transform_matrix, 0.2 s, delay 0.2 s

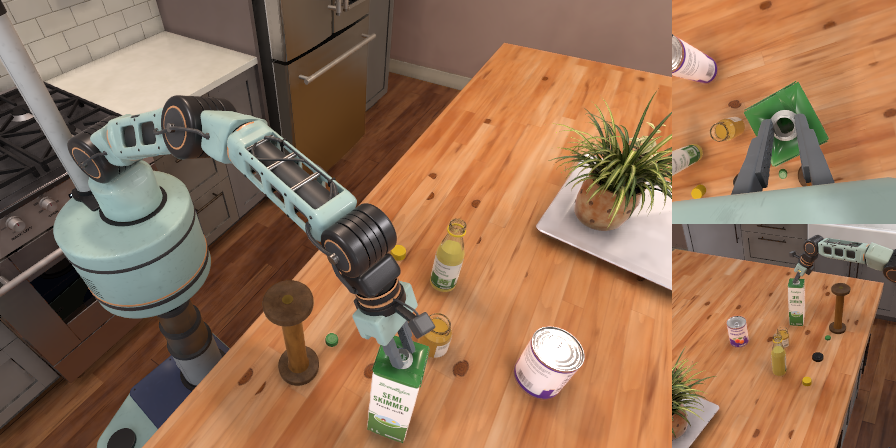R 55 -835 245, 1 -42 -91, -100 -3 1, 22. Camera -245 -964 858, 53 47 -71, 65 -76 -2
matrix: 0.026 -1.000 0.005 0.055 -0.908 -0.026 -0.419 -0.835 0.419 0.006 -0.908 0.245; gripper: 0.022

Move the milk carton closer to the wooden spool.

matrix: 0.019 -1.000 0.008 0.045 -0.908 -0.020 -0.419 -0.814 0.419 0.001 -0.908 0.263; gripper: 0.000
